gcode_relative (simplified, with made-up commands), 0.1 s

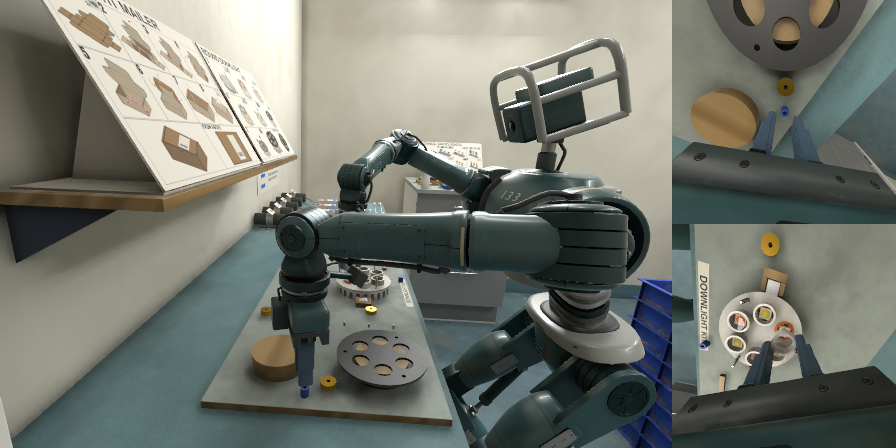R 461 20 88, 0 -1 -100, 87 50 0, 32. L 519 388 57, 0 1 -100, -31 95 1, 23. Base. Camera 455 828 392, 5 -97 -25, -100 -6 3

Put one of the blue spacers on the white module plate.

T1 G91 G1 X0.2 Y0.5 Z-5.3 A0.0 B0.0 C0.0 S26.9
